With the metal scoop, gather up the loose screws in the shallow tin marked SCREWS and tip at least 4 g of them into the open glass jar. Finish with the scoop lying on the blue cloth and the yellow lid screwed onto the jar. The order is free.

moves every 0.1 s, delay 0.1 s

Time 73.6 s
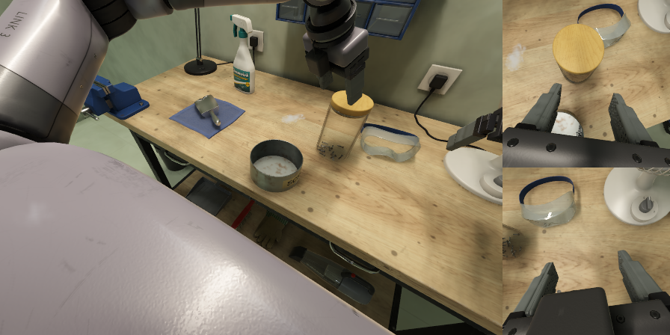C548 R603564318522585548591500459085e613507223 L543552348543587525551500414066e447509331

done
